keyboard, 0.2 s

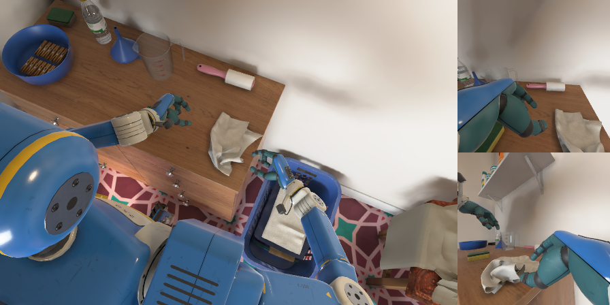R 102 932 338, -79 50 36, 9 -49 87, 19, tips 15 23 125, 15 70 125, 6 44 74. L -110 830 449, 61 79 6, 10 0 -100, 19, tips 15 -23 124, 15 -70 125, 6 -43 74. Base. Camera 1791, 2 93 37, 100 -2 0

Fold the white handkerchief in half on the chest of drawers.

R> a1 f2 k3 e1 j1 x1 L> d14 f10 w4 e1 l1 x7 thumb 0 -5 0 index 0 5 0
